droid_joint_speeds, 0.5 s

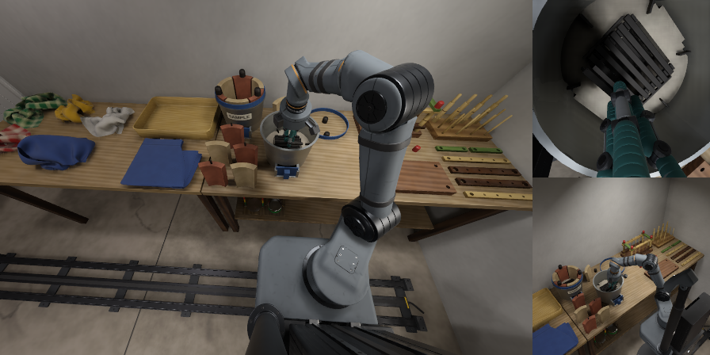R joints 33 -67 18 97 -26 65 -70, 540 108 137, 20 0 -98, 98 0 20, 16. Torso joints 594. Base. Camera 10 173 675, 54 3 -84, 6 -100 0

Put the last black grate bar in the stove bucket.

[0.10, -0.14, 0.12, 0.06, 0.03, -0.21, 0.14, 1.00, 0.000, 0.000, 0.000, 0.000]
